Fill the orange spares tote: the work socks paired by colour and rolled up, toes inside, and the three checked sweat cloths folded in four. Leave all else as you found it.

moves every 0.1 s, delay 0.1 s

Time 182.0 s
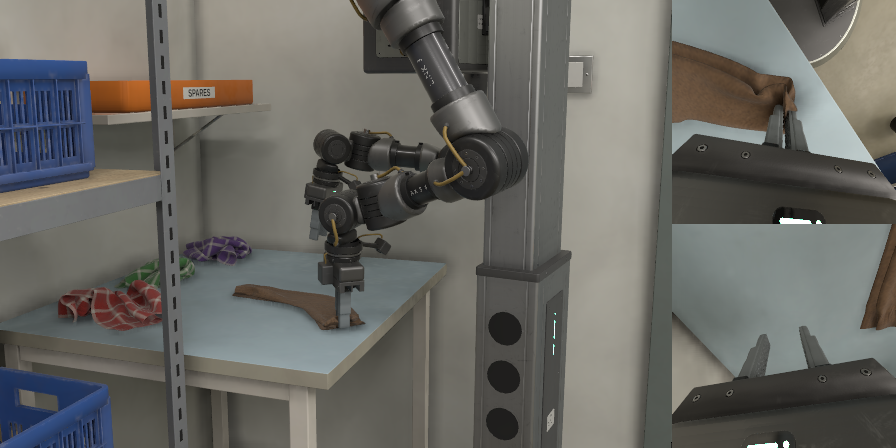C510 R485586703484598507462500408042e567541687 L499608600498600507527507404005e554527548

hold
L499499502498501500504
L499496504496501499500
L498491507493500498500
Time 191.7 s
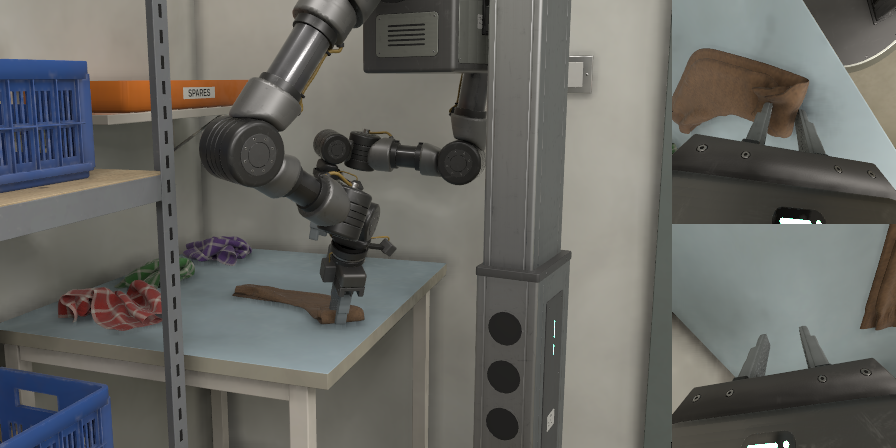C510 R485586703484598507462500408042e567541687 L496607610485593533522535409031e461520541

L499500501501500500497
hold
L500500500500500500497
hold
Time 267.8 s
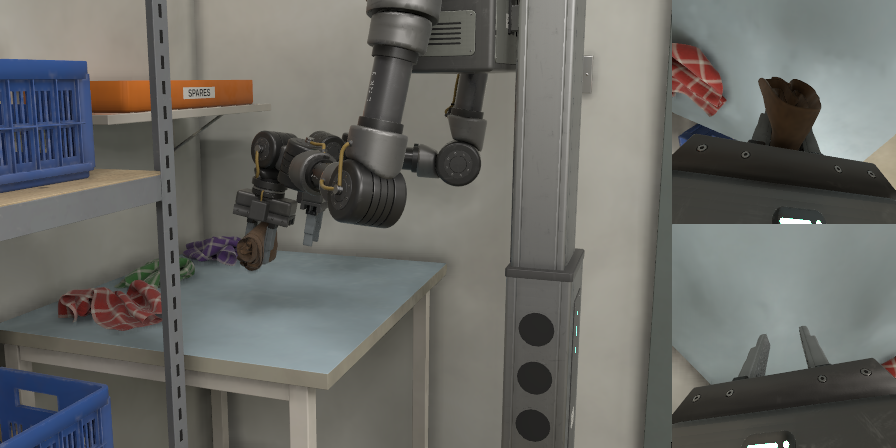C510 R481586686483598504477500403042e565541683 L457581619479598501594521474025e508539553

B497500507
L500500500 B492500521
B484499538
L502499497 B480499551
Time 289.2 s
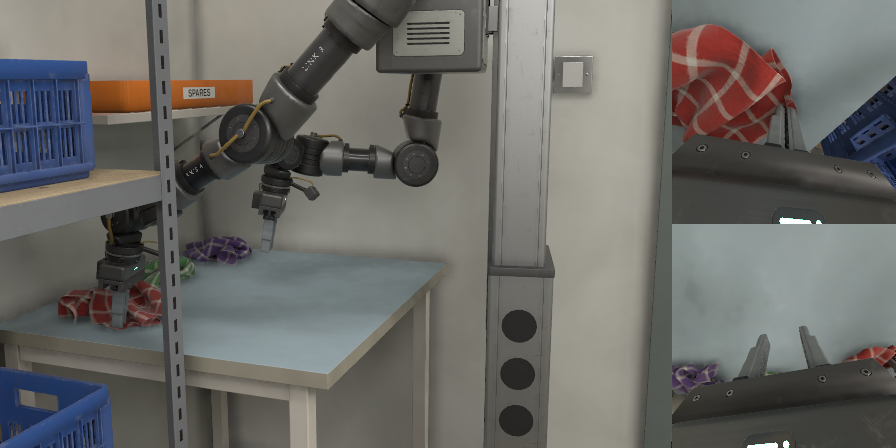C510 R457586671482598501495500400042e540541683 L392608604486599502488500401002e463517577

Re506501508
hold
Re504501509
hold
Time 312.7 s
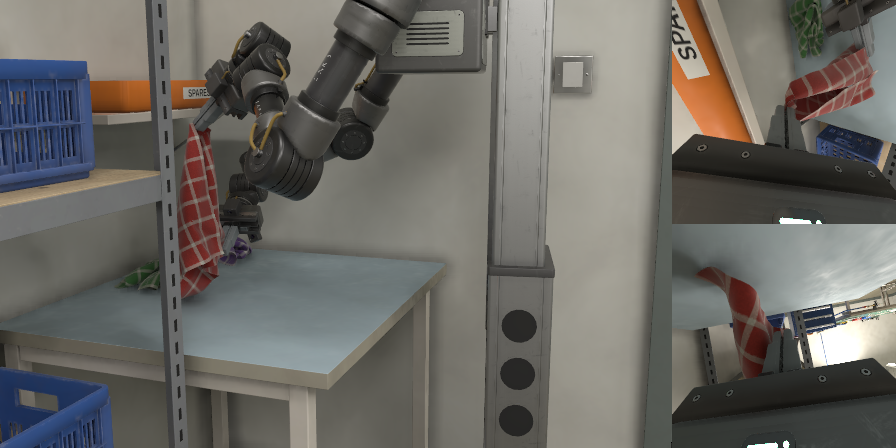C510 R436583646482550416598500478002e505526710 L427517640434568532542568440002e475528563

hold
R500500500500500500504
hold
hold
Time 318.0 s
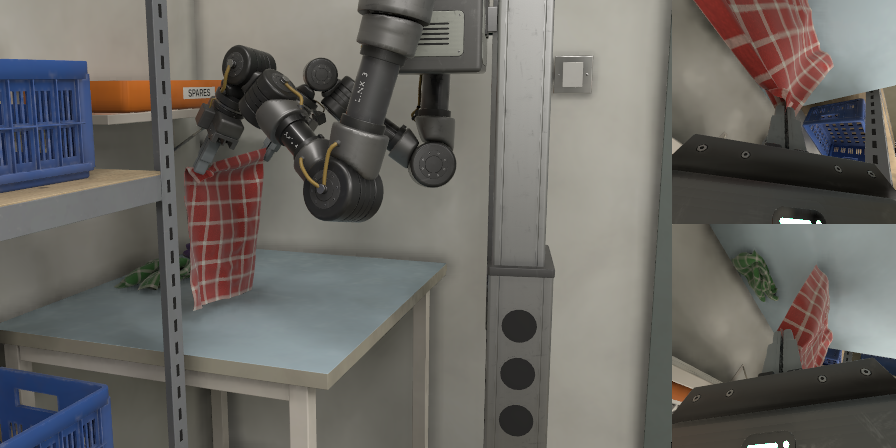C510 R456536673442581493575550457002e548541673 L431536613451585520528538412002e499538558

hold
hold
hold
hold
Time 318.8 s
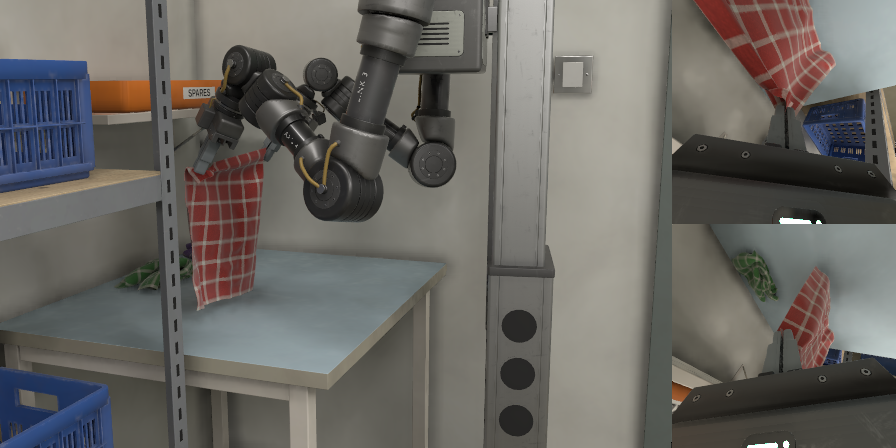C510 R456536673442581493575550457002e548541673 L431536613451585520528538412002e499538558

hold
hold
hold
R505503498500500499500 L506503498
R511507496499500498500 L511507496500500499500
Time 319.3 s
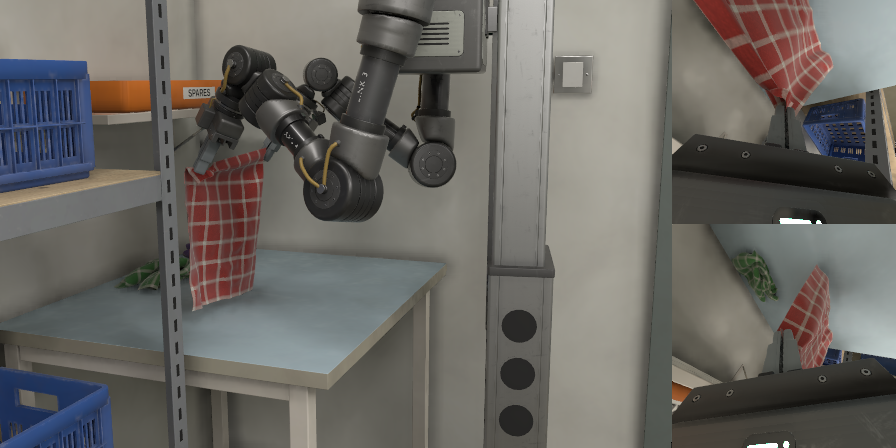C510 R456536673442581493575550457002e548541673 L431536613451585520528538412002e499538558

R519512493498499497500 L519512492501500498500
R525515491498499496500 L524515490501501497500
R528516490498499496500 L527517489501501497500
R528517490498499496500 L527518489501501497500
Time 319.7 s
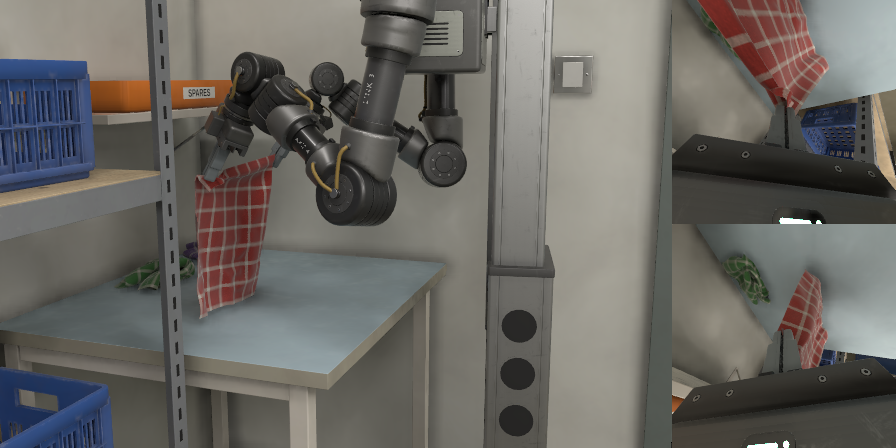C510 R462540671445583491577547457002e555541671 L438540611453586521529538412002e506540554

R526520490499499495500 L525520490501500497500
R524522491500499493500 L524522490499500496500
R523524491500498492500 L523524490498500495500
R523525491499498492500 L523525490498500494500
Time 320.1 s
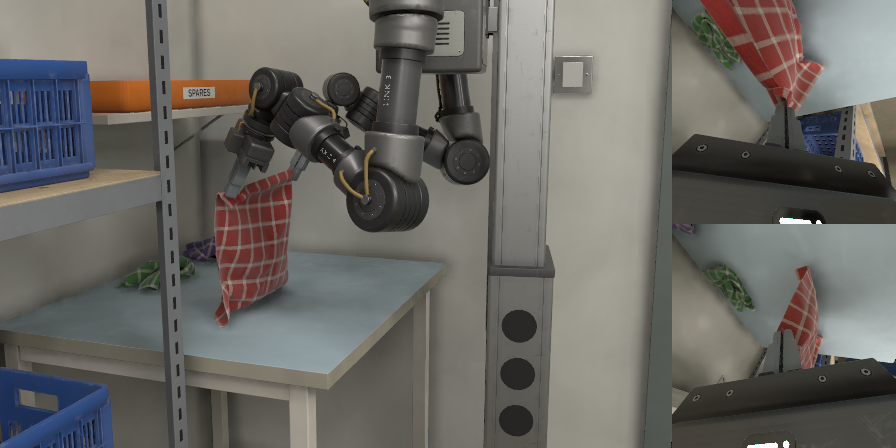C510 R474549667452587490581540457002e568539672 L449549606458588522530536412002e519541546

R523525491499498493500 L522525490498500494500
R523524491500498493500 L523524491498500495500
R523524491500498493500 L523524491498501495500
R523524491500498492500 L523524491498501494500
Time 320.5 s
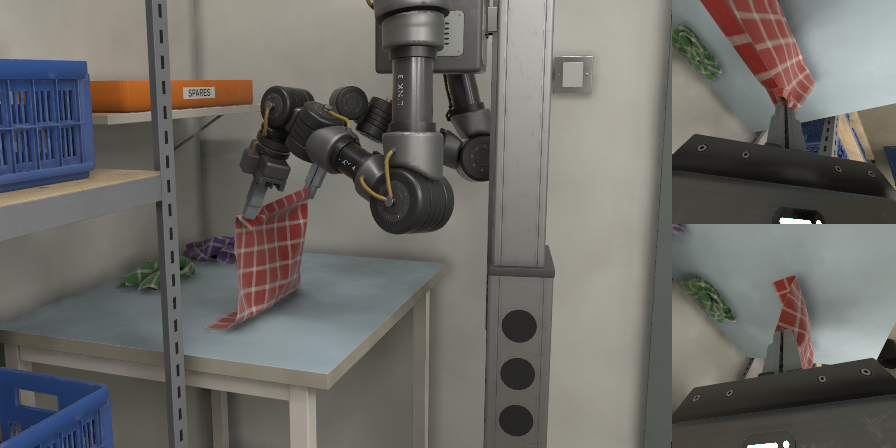C510 R482559663461591488586532459002e576537673 L458559603465591520533532411002e528540541

R524524491501498492500 L523524490498500494500
R524523490502498492500 L523523490497500494500
R524523490502498492500 L523523490497500494500
R524523490501498491500 L524524491497500494500
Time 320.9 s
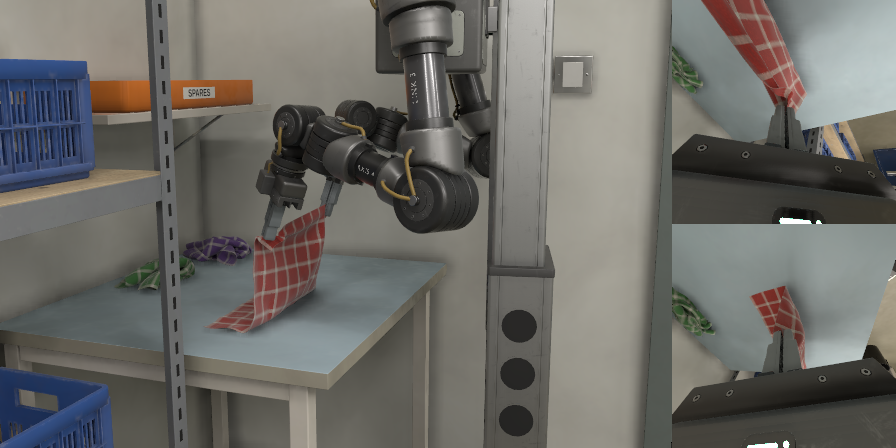C510 R492568660471595489590523462002e581537679 L467568599472595517534526410002e536539537

R525522490501498491500 L525523490497500494500
R524520490501498492500 L524521489497500494500
R521516492502499494500 L521517491497500495500
R516511494501499495500 L516512494497500497500
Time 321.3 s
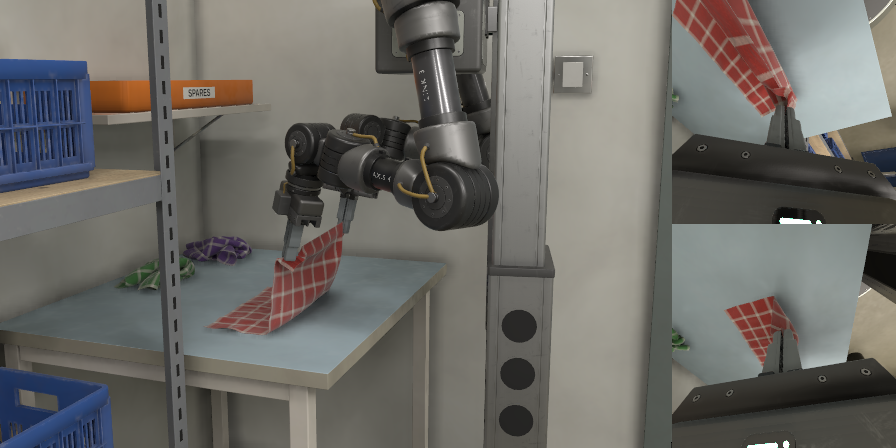C510 R501576656482598490592514464002e583536683 L476577595480597513537520409002e542537533

R510507496 L509507496498500498500
R505504497500500498500 L505504498
R503502498 L503502499
hold
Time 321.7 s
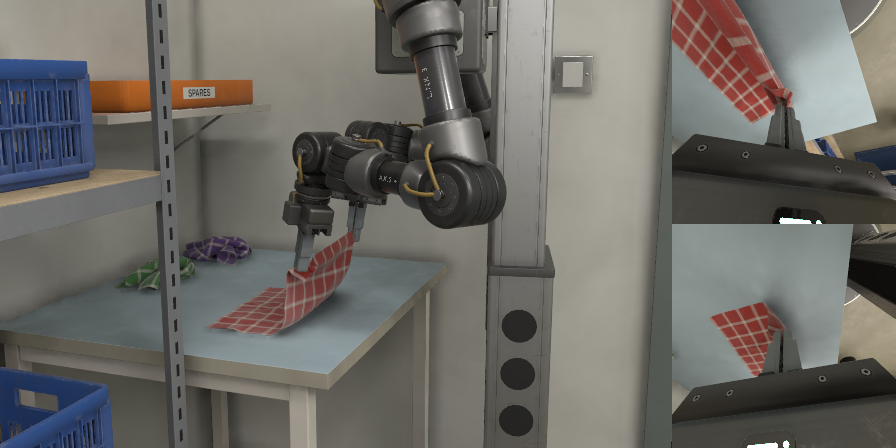C510 R505579654485599491593511465002e584536685 L480580594483598511537517409002e542536531

R500500500
hold
hold
hold
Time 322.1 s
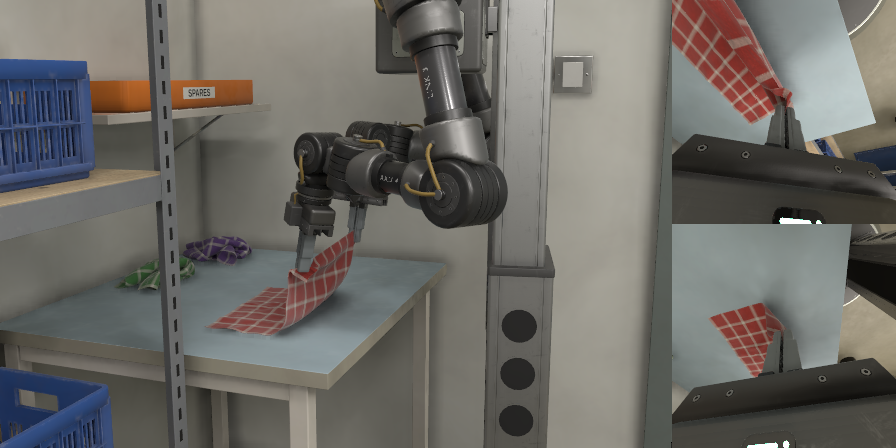C510 R505579654485599491593511465002e584536685 L480580594482598511537517409002e542536531

hold
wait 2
R495500502501500499500 L496500501499499499500
R489499504501500498500 L491501502499498497500
R480499506502500497500 L484501504498497496500
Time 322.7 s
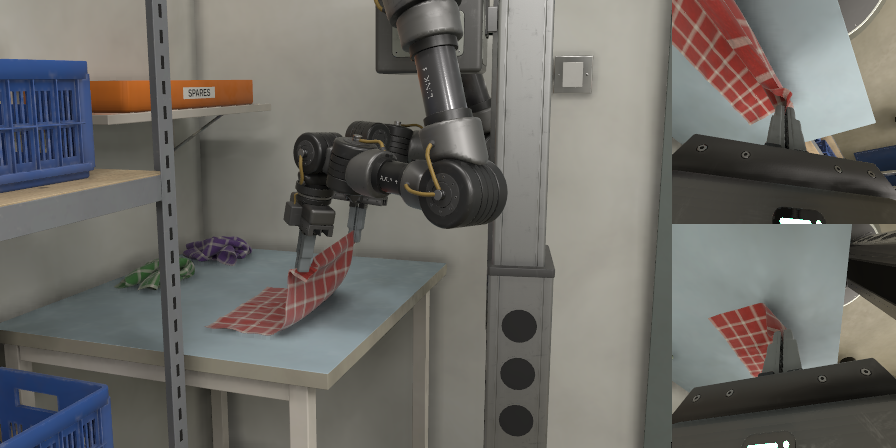C510 R504579655486599492593510465002e582536683 L479580594483598510538516409002e542537534

R475499508503499496500 L481501506497496495500
R472498509504499496500 L478501506497496495500
R472499510503499495500 L477502507497495494500
R473502509503499495500 L478504507497495493500
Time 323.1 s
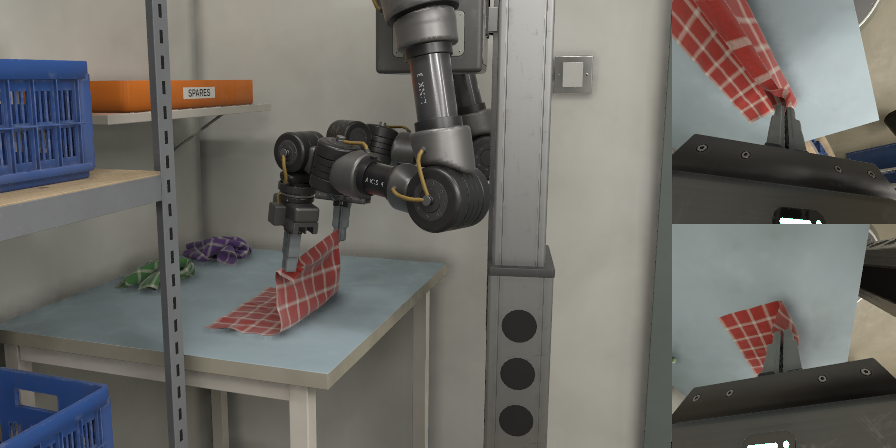C510 R496579657491599495594507466002e574538677 L473580596488599507542511410002e537539542

R474505509503499494500 L478506507496495493500
R475509508503499493500 L477509506496496493500
R475511508503499493500 L476510507495495493500
R475512507503499493500 L477511507495495493500
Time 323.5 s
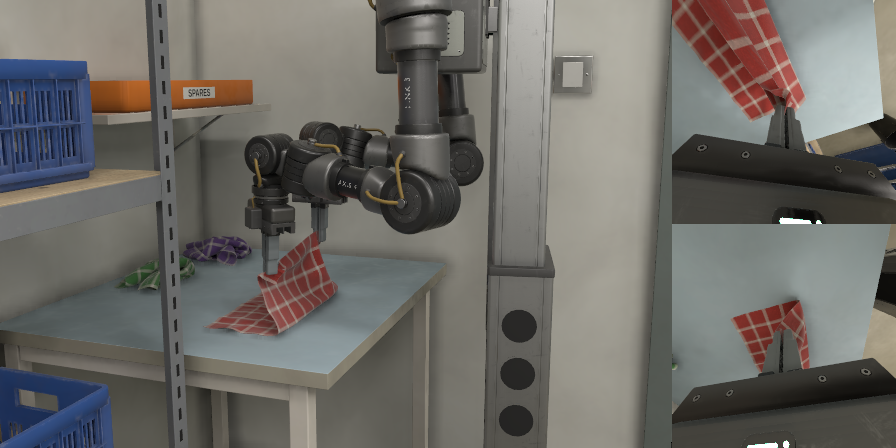C510 R486581661499600499595501468002e560541674 L464582598497600502549503413002e527541552

R475512508503499493500 L477511507495495493500
R476513508503500492500 L478512506496496493500
R478515507503500492500 L479513506496496492500
R479517506502500491500 L481516506495496492500
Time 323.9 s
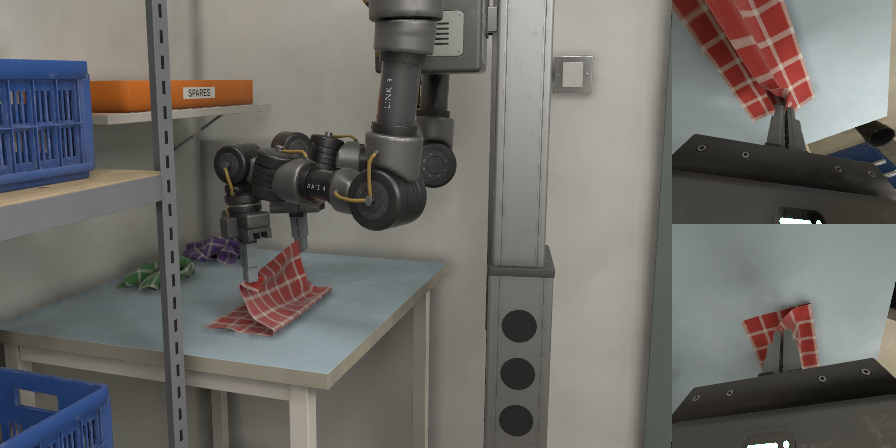C510 R476586664509600503595492468002e546541675 L455587601507600496554492416002e515541561

R481519506501500491500 L481518505494496492500
R481520506501500491500 L481518505494496493500
R482520505502500491500 L482518504495496493500
R483521505502500491500 L485519504495496492500
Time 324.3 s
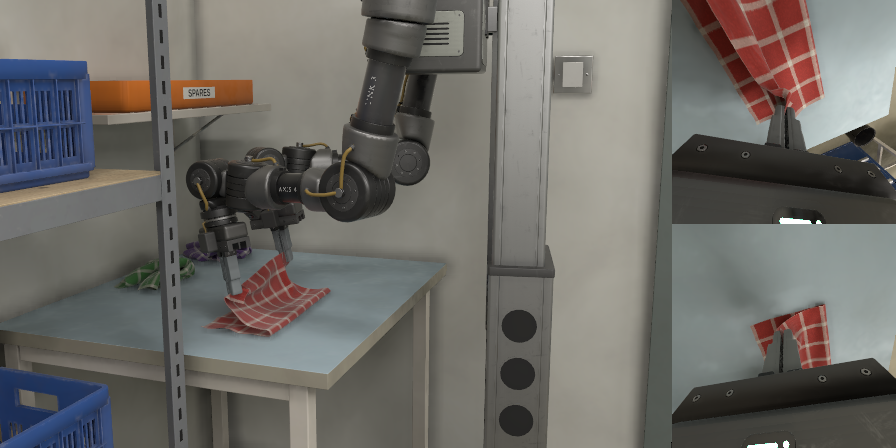C510 R467594666523597505593480468002e528539676 L447595603520597488557479421002e500538570

R486522504501500491500 L488521503495496492500
R490520503500500492500 L491518503495497494500
R493515502500500494500 L494514502496498495500
R496509501501500497500 L496508501
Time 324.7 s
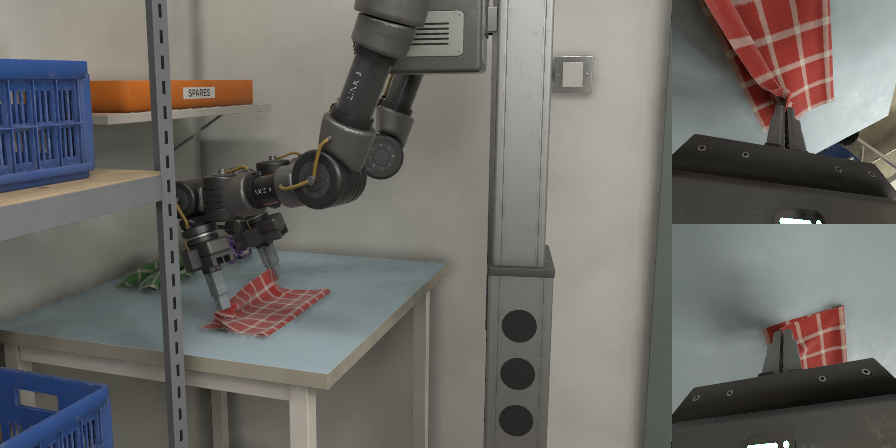C510 R462602668535594507589469468002e516535678 L442602604531594483558467426002e490534577

R498505501501500498500 L498504500499500498500
hold
L500500500500500500500
hold
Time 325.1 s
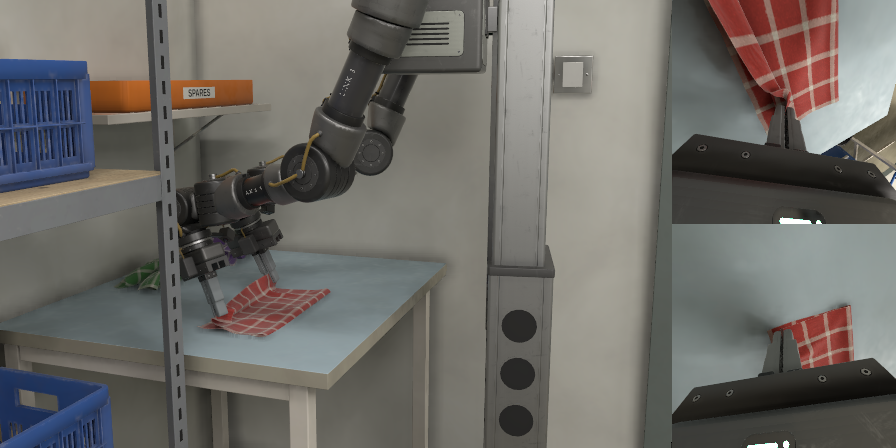C510 R461604668537593508589467467002e514534678 L441604604533593482558465426002e488533578

hold
hold
R503495499499500501500 L503497499500500501500
R507490497499500502500 L506493497501500502500
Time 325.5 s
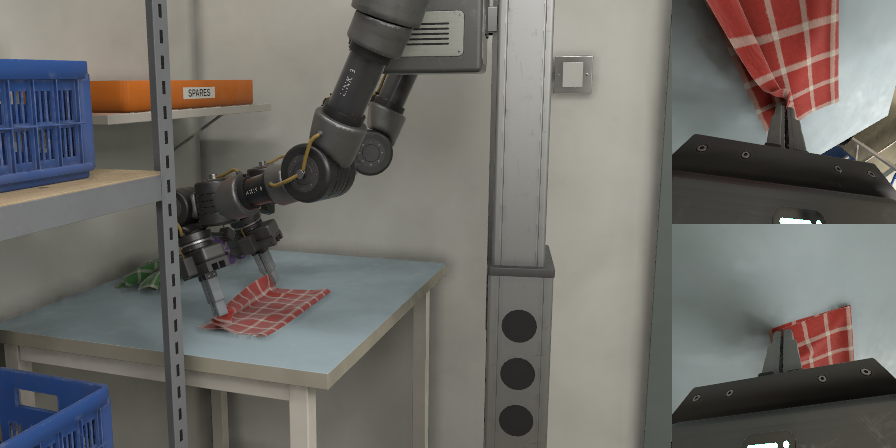C510 R461604668537593507589467467002e515534678 L441604604532593482558465426002e489533578

R512484495500500504500 L511488496502501503500
R516479494500500504500 L516484495503502503500
R518476495500500505500 L518482494503502504500
R519476495499500505500 L518482493503502504500
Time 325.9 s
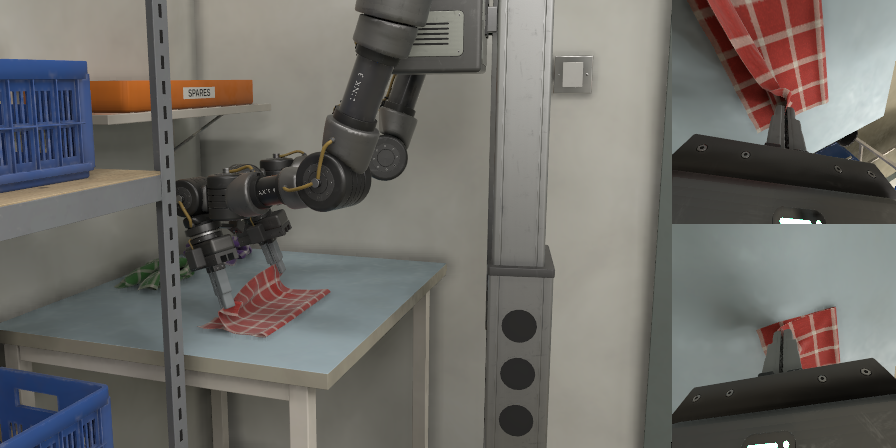C510 R467596666531595507591473468002e525538676 L447598603527595485558471424002e498537572

R520478494499500505500 L518484493503501504500
R521481493499500505500 L518485493502501503500
R523484492500500505500 L520487493502501503500
R525486492500500506500 L522489492502502504500
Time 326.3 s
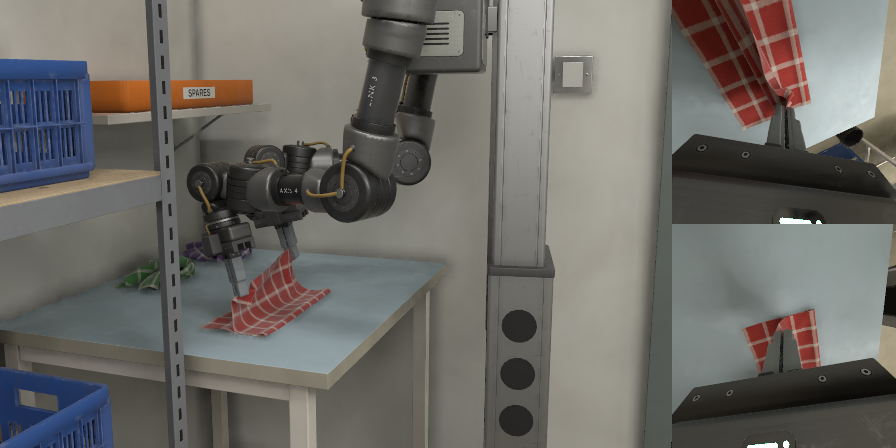C510 R475588664524597506592479468002e537540673 L454592600522597488558477422002e507540565

R526487492500500506500 L523490491503502504500
R525488492499500506500 L522490492503502504500
R519490494499500504500 L517492494
R510494497500500503500 L509496497
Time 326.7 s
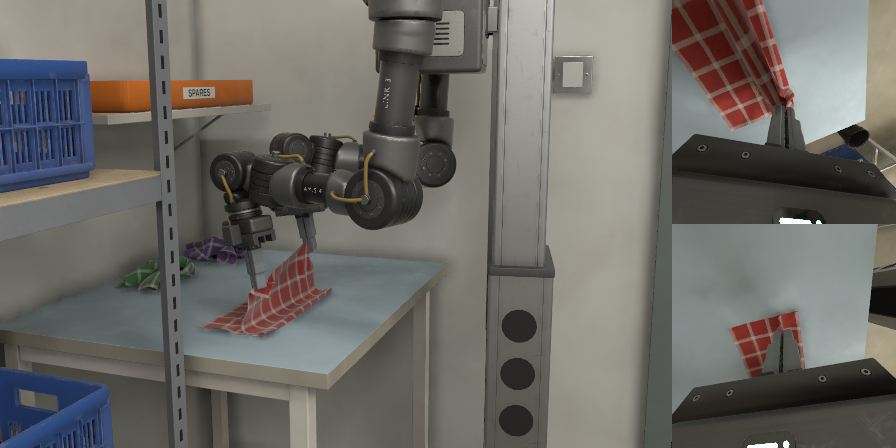C510 R484583661516599505594486468002e550541672 L462588597517598491557483420002e517541559

R494500502500500499500 L495501502499499498500
R481506507500500496500e478499508 L483506506498498497500
R474511508500500494500 L478510508497497496500
R474514509501500494500 L479512508496497495500
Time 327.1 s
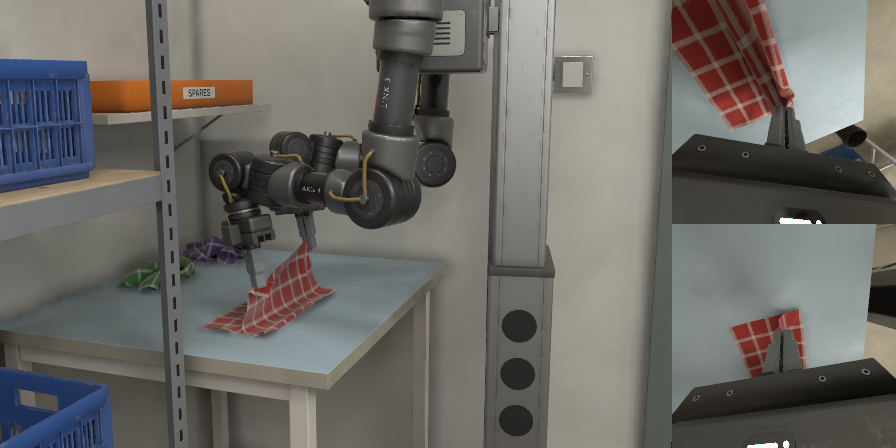C510 R479585662520598506593483468002e543540674 L458590598520597489558479422002e512540562

R478517507501500494500 L482514507496497495500
R480518507501500494500 L483514506497498496500
R482521507501500494500 L484516505497498496500
R482522506501500494500 L486516505497499496500
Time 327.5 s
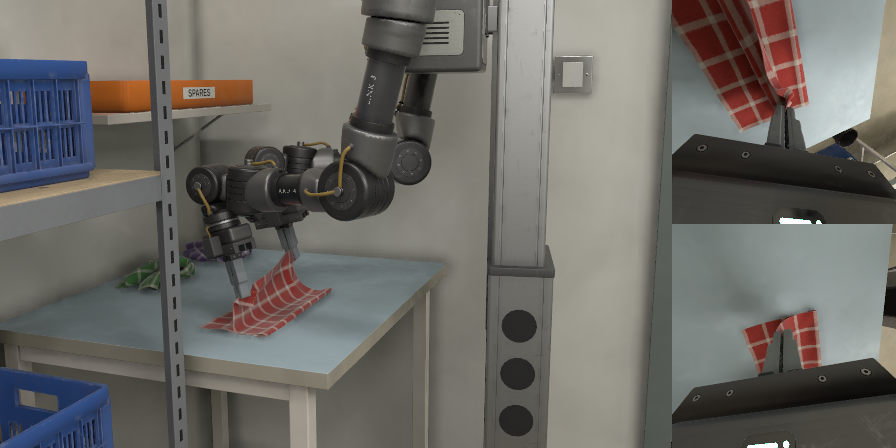C510 R472591665527596507592476468002e534539675 L452595600526595485559472424002e504539567

R485525506500500494500 L488518504498499496500
R487525505500500495500 L490518503498500497500
R491522504500500496500 L492515503499500498500
R493516502 L495511502499500499500
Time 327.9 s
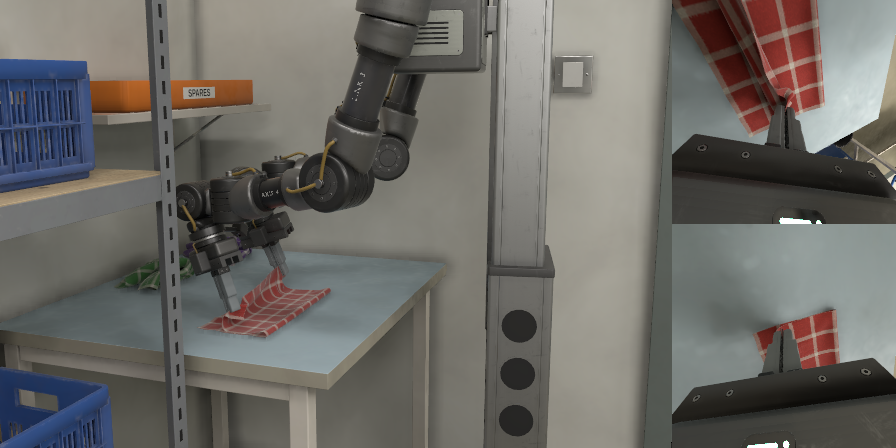C510 R466602667536593507589468468002e521536677 L447603602532593482558466426002e495536574

R496510501500500499500 L497507501
R498505501500500499500 L498504500
R499502501 L499502500500500500500
R500501500
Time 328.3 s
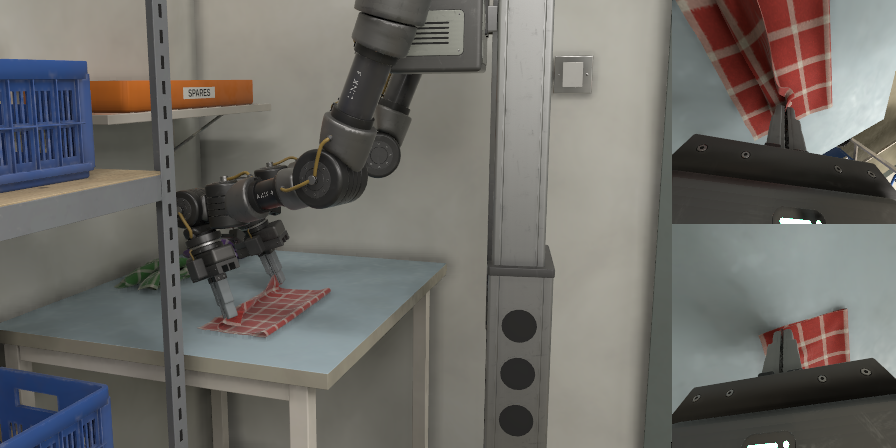C510 R464605668537593507589467468002e518535678 L446605602532593482558466426002e493535575

hold
L500499500
hold
hold
L500500500
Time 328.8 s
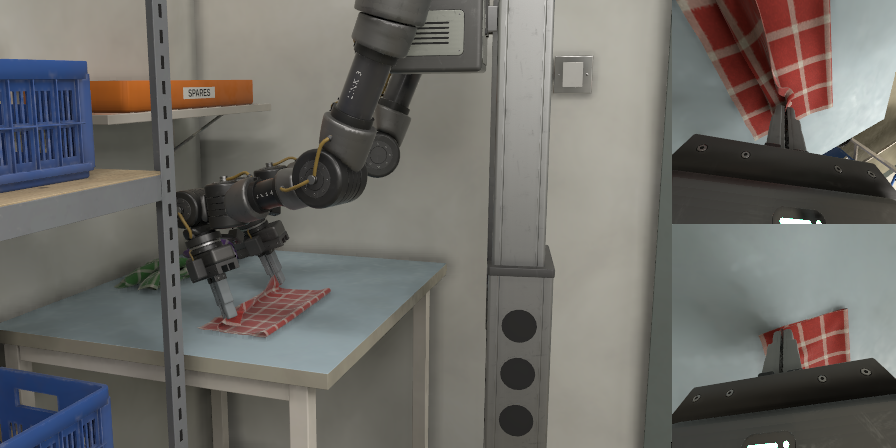C510 R464605668537593507589467468002e518535678 L446605602532593482558465426002e493535575

hold
R498500501 L498500501
R493501502 L490500503
R489502504 L485501505
R490502503 L486501505
R494501502 L491501503
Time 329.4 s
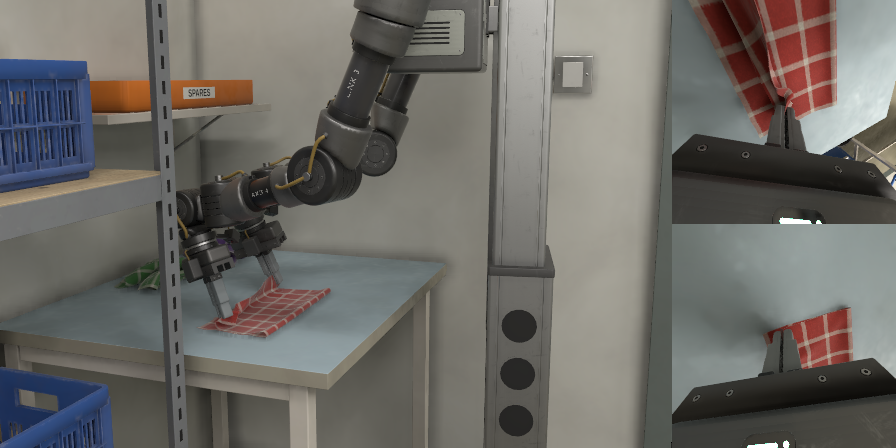C510 R462605669537593507589467467002e514534679 L442605604533593482558465426002e489532578

L496499501500500500500
R500499500
hold
hold
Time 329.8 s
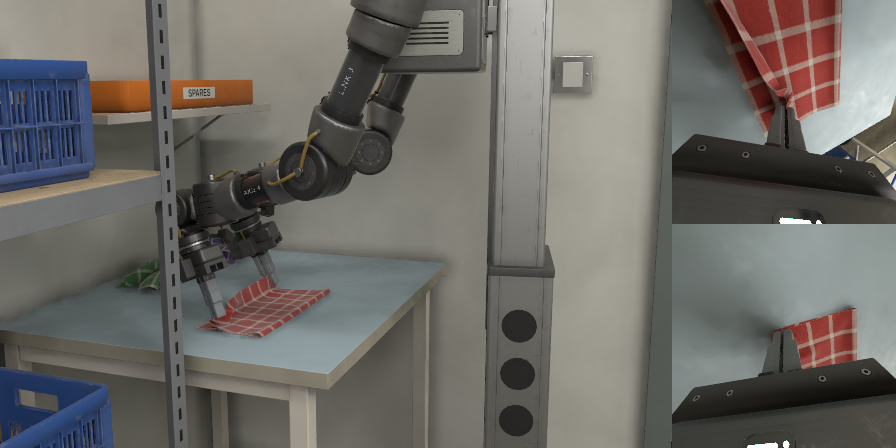C510 R461605669537593507589467468002e513533679 L441605604533593482558465426002e488532578

L500501500
R500500500500500500520 L500501500500500500520
hold
hold
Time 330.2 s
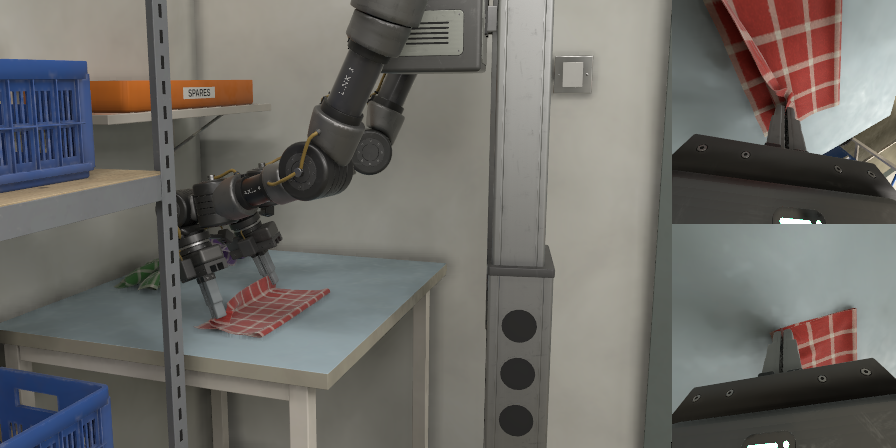C510 R461605669537593507589467468002e514533679 L440605604533593482558465426002e488532578

hold
hold
hold
hold
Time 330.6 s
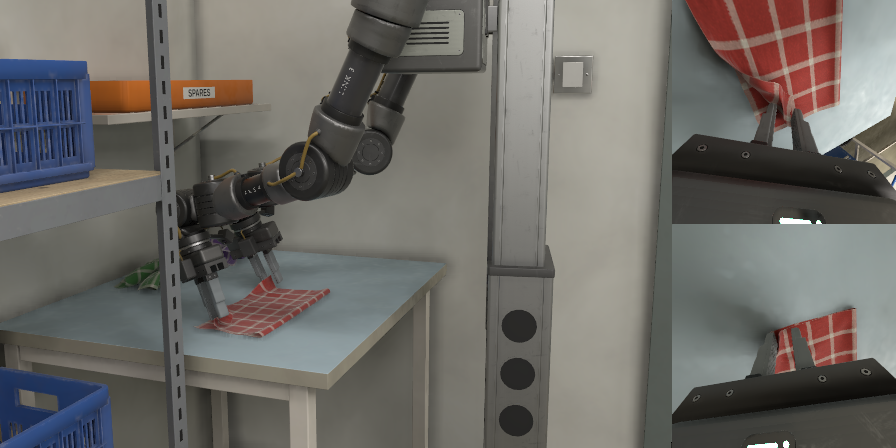C510 R461605669537593507589467468022e514533679 L441605604533593482558465426022e488532578

hold
R496499502500500502500 L494498498501502501500
R491497505499500504500 L487497497503503502500
R485494508499501506500 L479494496505506504500
R482490510498501509500 L475491496506509506500
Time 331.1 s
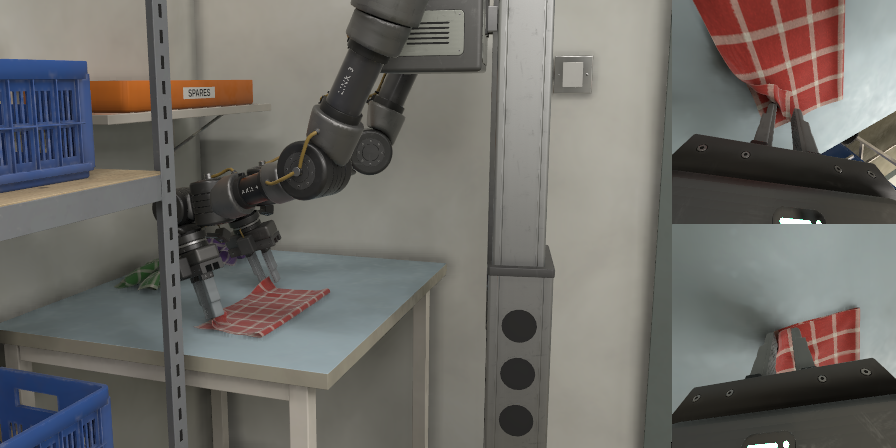C510 R458604670533594506590471467022e513533680 L436604603530594484556469423022e486531578

R482485511498502512500 L476485497507512507500
R487481512498503513500 L482481499508513508500
R496479512498504512500 L494481501508515506500
R505480511498503510500 L504483503507517505500
